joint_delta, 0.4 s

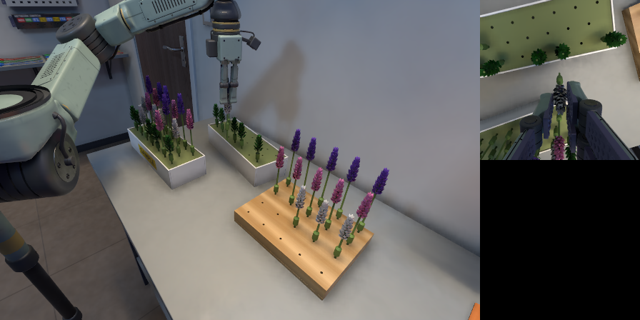R joints -65 108 66 102 65 108 -27, 659 71 238, 0 -1 -100, -32 -95 1, 14. Torso joints 614. Base. Camera 297 -447 461, 51 64 -56, 79 -61 2

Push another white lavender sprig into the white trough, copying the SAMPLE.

R497515556395532487623497 T499
